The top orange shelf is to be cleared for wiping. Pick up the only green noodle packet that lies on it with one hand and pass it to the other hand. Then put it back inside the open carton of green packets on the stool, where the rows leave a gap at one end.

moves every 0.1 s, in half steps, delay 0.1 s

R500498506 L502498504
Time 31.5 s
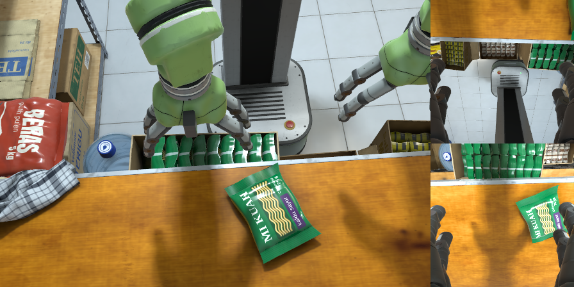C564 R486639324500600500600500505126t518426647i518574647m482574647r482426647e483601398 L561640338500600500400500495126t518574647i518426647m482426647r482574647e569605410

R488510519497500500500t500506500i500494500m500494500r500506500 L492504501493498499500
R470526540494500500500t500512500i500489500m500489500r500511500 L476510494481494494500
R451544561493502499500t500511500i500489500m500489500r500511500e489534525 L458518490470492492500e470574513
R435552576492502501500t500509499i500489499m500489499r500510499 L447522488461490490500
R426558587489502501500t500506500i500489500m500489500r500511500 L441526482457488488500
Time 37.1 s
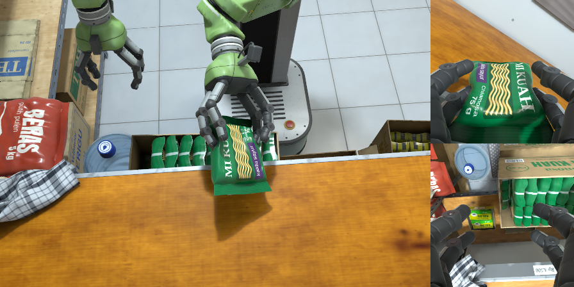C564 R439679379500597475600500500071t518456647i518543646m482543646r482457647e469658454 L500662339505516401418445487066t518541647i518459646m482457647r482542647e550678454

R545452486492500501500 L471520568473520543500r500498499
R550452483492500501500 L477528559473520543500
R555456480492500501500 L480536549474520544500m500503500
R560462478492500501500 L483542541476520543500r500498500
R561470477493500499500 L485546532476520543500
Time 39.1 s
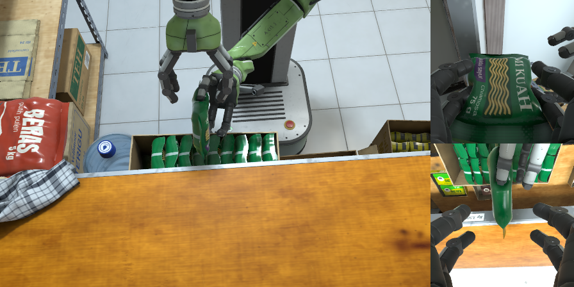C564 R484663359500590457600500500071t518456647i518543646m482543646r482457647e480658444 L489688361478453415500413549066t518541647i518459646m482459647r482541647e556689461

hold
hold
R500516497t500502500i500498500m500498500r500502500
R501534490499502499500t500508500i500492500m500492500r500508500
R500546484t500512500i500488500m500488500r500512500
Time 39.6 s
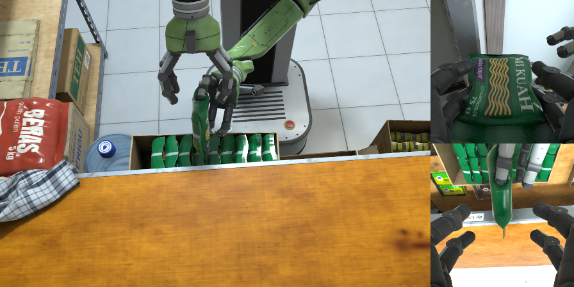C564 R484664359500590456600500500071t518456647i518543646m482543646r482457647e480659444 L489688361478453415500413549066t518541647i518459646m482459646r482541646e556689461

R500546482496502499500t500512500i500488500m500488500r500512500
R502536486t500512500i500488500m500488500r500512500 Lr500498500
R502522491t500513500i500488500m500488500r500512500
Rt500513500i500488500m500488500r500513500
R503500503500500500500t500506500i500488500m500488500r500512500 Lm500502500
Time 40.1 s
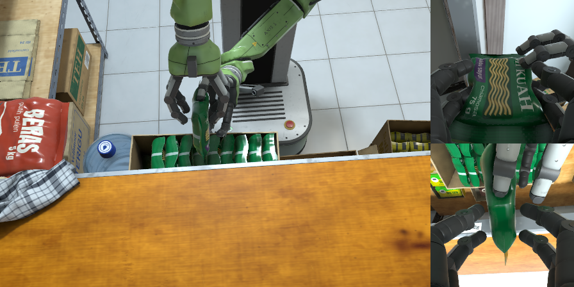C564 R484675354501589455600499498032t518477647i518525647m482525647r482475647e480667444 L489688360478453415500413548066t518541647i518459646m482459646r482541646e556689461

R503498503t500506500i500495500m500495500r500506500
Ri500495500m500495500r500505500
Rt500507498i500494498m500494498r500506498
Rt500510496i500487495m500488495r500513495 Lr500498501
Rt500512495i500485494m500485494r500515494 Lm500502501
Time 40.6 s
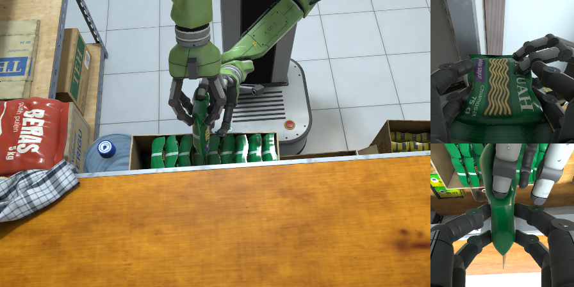C564 R484675354501589455600499498016t518484647i518517647m482516646r482485647e480667443 L489688361478453415500413548066t518541647i518459646m482459646r482541646e556689461

Rt500509497i500488496m500489496r500511496
Rt500506498i500492497m500493498
Rt500503499i500496499m500497499r500504499 Lr500497500
Rt500501500i500499500m500500501r500501500 Lt500502500i500498500m500501500r500499500
Ri500500501m500501501r500499501 Lt500507500i500492500m500494500r500505500
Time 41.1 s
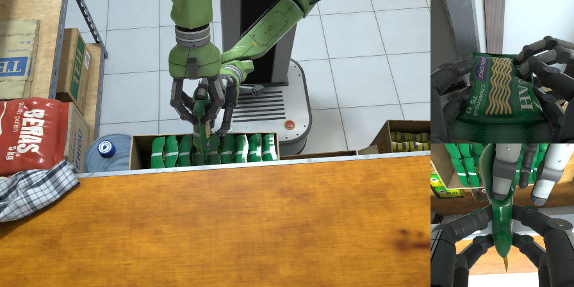C564 R484675354501589455600499498005t518489645i518510645m482510644r482491644e480667443 L489688361478453415500413549066t518541647i518459646m482459647r482542647e556689461

Rt500500501i500501501m500501501r500499501 L502500504t500513500i500487500m500486499r500513499
Rm500501501r500499501 L503500505t500516500i500483500m500479499r500520499
L503500505t500515500i500482500m500478498r500521499
L503500508t500517500i500482500m500482499r500518499
L503502511m500490500r500510500
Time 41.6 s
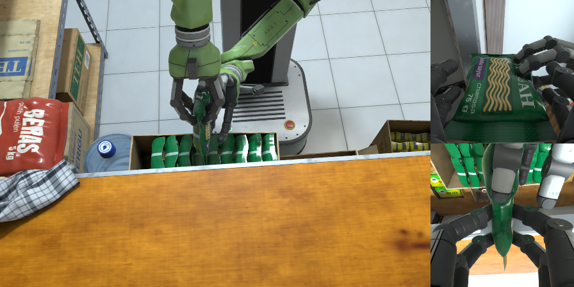C564 R484675354501589455600499498008t518488647i518512646m482512646r482490646e480667443 L489689361478453415500413549112t518563647i518435647m482433646r482566646e557689462

L508506518
R500498503 L514512526t500502500
R483502501504500501500r500499500 L528516535500502500500m500501500
R457508500508500499500 L542516543500504500500
R435514495513498501500 L558510541499506501500
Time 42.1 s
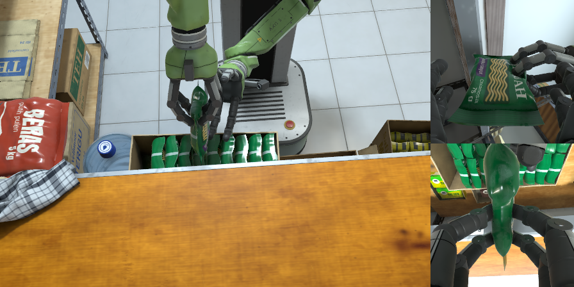C564 R479676354501591457600498498008t518488647i518512646m482512646r482489646e479666442 L494692369476453415500412548125t518571647i518429647m482430647r482571647e563691468

R417520494516498500500 L569504534499508501500
R410526490517500502500 L569500524499508501500
R409532488517500502500 L563498516499506501500
R414536485517500502500 L554494511499506499500
R420540482514500502500 L547494507
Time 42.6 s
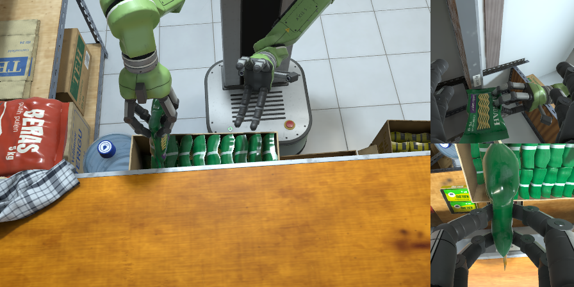C564 R456685351501596472600499499008t518488647i518512646m482512646r482489646e470661434 L511692374471453417503412548125t518571647i518429647m482430646r482571647e577693480

R434542481511500502500 L539494505499504501500
R447546482509500502500 L531494504
R462544480506500502500 L520496504
R475540480504500501500 L510498504500500500500
R488534484
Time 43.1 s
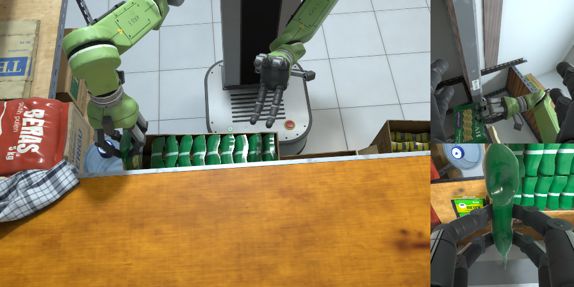C564 R442697345501598481600499500008t518488647i518512646m482512646r482489646e464661427 L517692375469453417505412548125t518571647i518429647m482430646r482571647e580693484

R496528486 L500498503
R501516493 L500498503
hold
R503498503
hold
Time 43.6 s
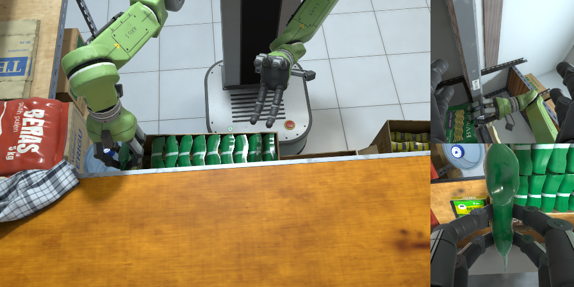C564 R442701343500598481600500500008t518488647i518512646m482512646r482489646e463662426 L517692375469453417505412548125t518571647i518429647m482430646r482571647e580693484

hold
hold
hold
L500500500
hold
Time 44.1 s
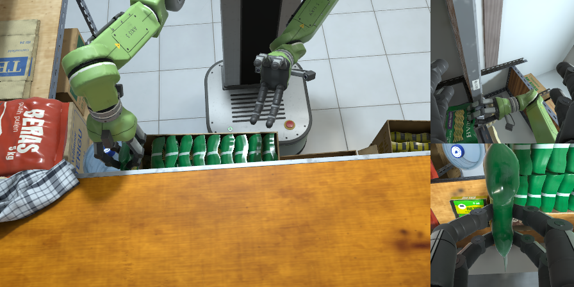C564 R442701343500598481600500500008t518488647i518512646m482512646r482489646e464662426 L517692375469453417505412548125t518571647i518429647m482430646r482571647e580693484

hold
hold
hold
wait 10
R501500501
R501516501
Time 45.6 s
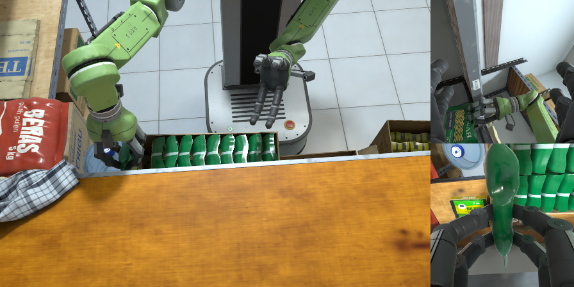C564 R442701343500598481600500500008t518488647i518512646m482512646r482489646e464662426 L517692374469453417505412548125t518571647i518429647m482430646r482571647e580693483

R502536504
R502554504
R501564501
R501568501
R501566501
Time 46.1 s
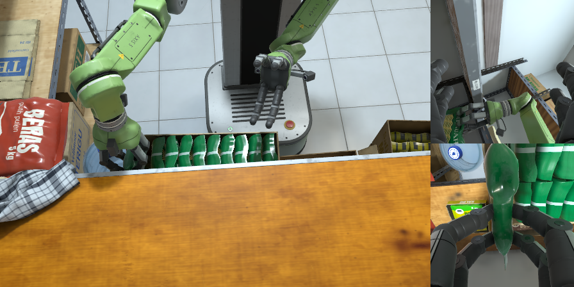C564 R442714343500598481600500500008t518488647i518512646m482512646r482489646e464667428 L517692374469453417505412548125t518571647i518429647m482430646r482571647e580693483

R500560503
R500550503
R503544503
R503536503
R502528504
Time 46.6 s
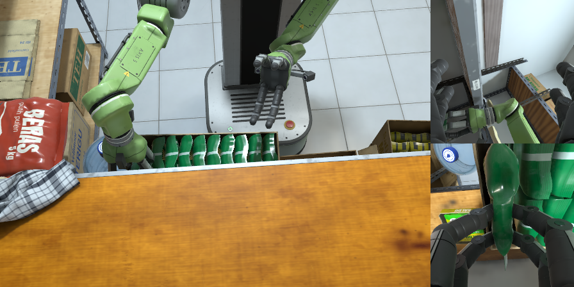C564 R442728343500598481600500500008t518488647i518512646m482512646r482489646e464671429 L517692374469453417505412548125t518571647i518429647m482430646r482571647e580693483

R500520503
R501510501
hold
hold
hold
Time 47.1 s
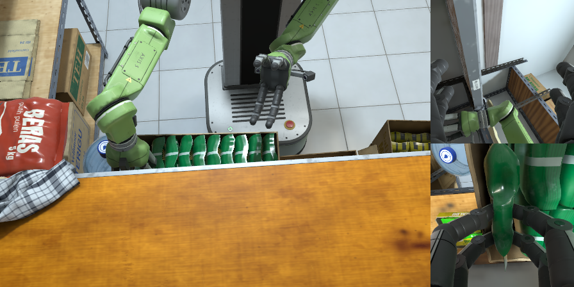C564 R442733343500598481600500500008t518488647i518513646m482512646r482489646e464672429 L517692374469453417505412548125t518571647i518429647m482430646r482571647e580693483

hold
hold
hold
R502492504i500500501
R503486503t500497500i500503501m500504501r500497501
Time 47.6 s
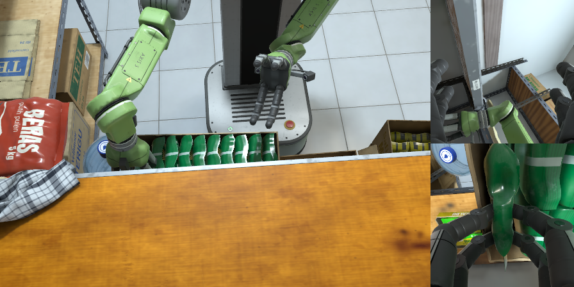C564 R442733343500598481600500500008t518488647i518513646m482512646r482489646e465672429 L517692374469453417505412548125t518571647i518429647m482430646r482571647e580693483

R501482501t500489500i500510500m500511501r500489501
R503480503t500483500i500516500m500517501r500482501
R503478503t500484500i500515500m500515500r500484500
R503476503t500488500i500510500
R504464504t500496500
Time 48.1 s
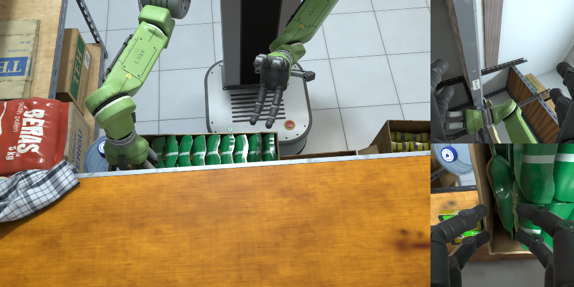C564 R442728343500598481600500500041t518471647i518528647m482528647r482472647e465671429 L517692374469453417505412548125t518571647i518429647m482430646r482571647e580693483

R503448508
R501430517t500501500
R500420530
R501420538e501478517 Le499502499
R500428543
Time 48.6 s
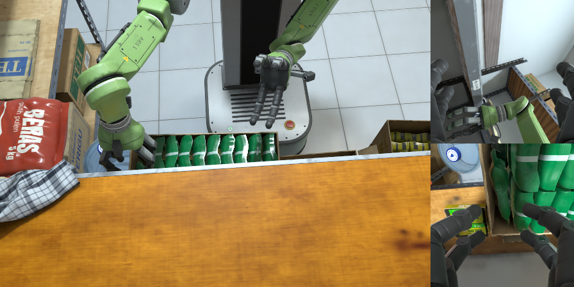C564 R442714346500598480600500500045t518469647i518531647m482530647r482470647e465669431 L517692374469453417505412548125t518571647i518429647m482430646r482571647e580693483

R500440543
R500452540
R499464534
R500472527
R501484517
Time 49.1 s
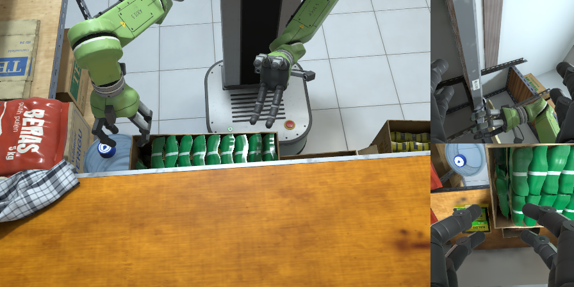C564 R442699357500598480600500500045t518469647i518531647m482530647r482470647e466665438 L517692374469453417505412548125t518571647i518429647m482430646r482571647e580693483

hold
hold
R501500501
hold
hold
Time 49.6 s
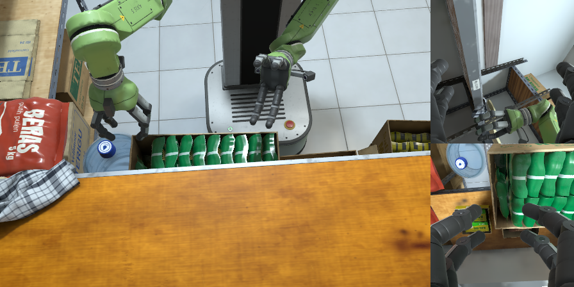C564 R442698358500598481600500500045t518469647i518531647m482530647r482470647e466665438 L517692374469453417505412548125t518571647i518429647m482430646r482571647e580693483

hold
hold
hold
hold
hold
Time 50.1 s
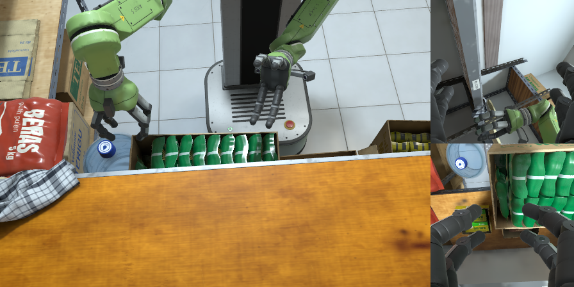C564 R442698358500598481600500500045t518469647i518531647m482530647r482470647e466665438 L517692374469453417505412548125t518571647i518429647m482430646r482571647e580693483

hold
hold
hold
hold
hold
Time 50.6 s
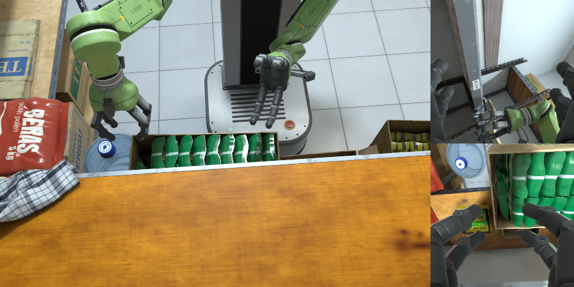C564 R442698358500598481600500500045t518469647i518531647m482530647r482470647e466665438 L517692374469453417505412548125t518571647i518429647m482430646r482571647e580693483

done
